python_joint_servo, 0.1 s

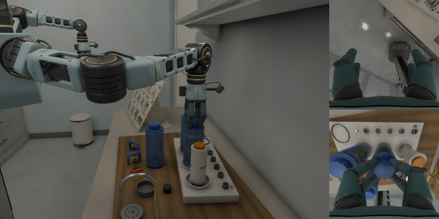R joints 62 75 -53 81 81 -98 132, 464 -507 207, 0 0 -100, -63 -78 0, 23, tips 18 -21 130, 19 19 130, -19 19 130, -19 -17 130. L joints -23 130 27 103 -55 81 -63, 447 319 325, 0 0 -100, 0 -100 0, 112, tips 19 66 131, 19 -66 131, -19 -66 131, -19 66 131. Torso joints 750. Base. Camera -50 -930 470, 63 71 -32, 74 -67 0
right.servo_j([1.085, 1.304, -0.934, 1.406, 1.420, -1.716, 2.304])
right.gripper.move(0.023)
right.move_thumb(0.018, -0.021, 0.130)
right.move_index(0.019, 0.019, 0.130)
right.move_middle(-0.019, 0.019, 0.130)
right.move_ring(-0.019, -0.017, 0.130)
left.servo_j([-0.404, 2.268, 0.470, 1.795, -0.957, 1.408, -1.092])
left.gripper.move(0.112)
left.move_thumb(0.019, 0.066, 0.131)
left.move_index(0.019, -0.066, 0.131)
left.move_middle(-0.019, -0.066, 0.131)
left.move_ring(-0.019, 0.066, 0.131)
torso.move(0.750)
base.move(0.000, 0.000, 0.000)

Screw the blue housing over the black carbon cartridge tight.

right.servo_j([1.081, 1.302, -0.926, 1.398, 1.421, -1.717, 2.153])
right.gripper.move(0.008)
right.move_thumb(0.018, -0.010, 0.126)
right.move_index(0.019, 0.002, 0.124)
right.move_middle(-0.019, 0.001, 0.123)
right.move_ring(-0.019, -0.003, 0.124)
left.servo_j([-0.405, 2.269, 0.470, 1.794, -0.956, 1.407, -1.092])
